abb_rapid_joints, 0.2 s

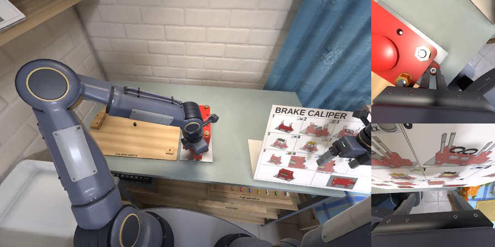R joints -32 18 -69 97 1 65 -42, 383 -420 967, 0 1 -100, 12 -99 -1, 92. L joints 8 34 47 117 -50 53 18, 381 38 890, 10 -13 -99, -78 -63 0, 14. Torso joints 452. Base. Head 12 50. Camera 48 15 1461, 62 13 -77, 20 -98 0
T_ROB_R: MoveAbsJ [-31.8,18.2,-69.4,96.9,1.1,64.9,-42.3], vmax, fine, tool0;
T_ROB_R: g_MoveTo 91.9;
T_ROB_L: MoveAbsJ [8.1,34.4,46.6,116.5,-50.3,53.2,18.1], vmax, fine, tool0;
T_ROB_L: g_MoveTo 13.6;
Set_torso [452.4];
Set_base [0.0,0.0,0.0];
Set_head [11.6,50.3];

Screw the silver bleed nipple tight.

T_ROB_R: MoveAbsJ [-31.8,18.3,-69.4,96.9,1.1,64.8,-42.3], vmax, fine, tool0;
T_ROB_L: MoveAbsJ [8.3,34.6,46.8,116.4,-50.5,53.3,16.4], vmax, fine, tool0;
T_ROB_L: g_MoveTo 27.5;
